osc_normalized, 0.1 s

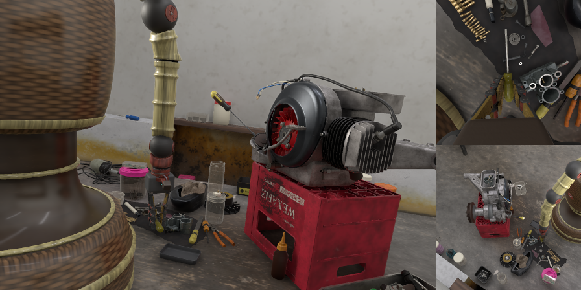R 441 28 42, 2 0 -100, 94 -35 1, 20. Camera -237 -807 538, 74 65 -18, 67 -74 10

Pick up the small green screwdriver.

[-0.003, -0.029, 0.104, -0.006, 0.011, -0.028, 1.00]
